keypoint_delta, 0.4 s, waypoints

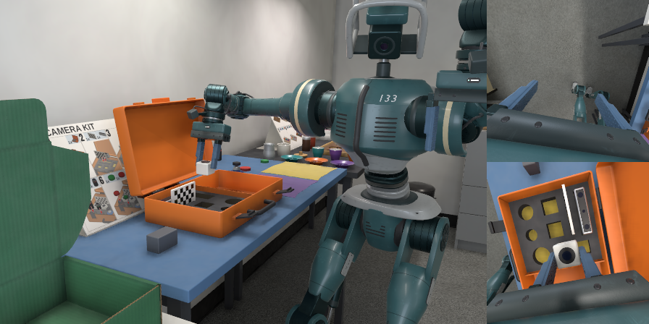R -107 274 1232, -13 96 -25, -89 0 46, 41. L 362 118 666, 0 100 0, -74 0 67, 110. Base. Camera 417, 0 21 98, 100 -1 0

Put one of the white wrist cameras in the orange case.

R480526389492499501503499495 L500500500 B500500500
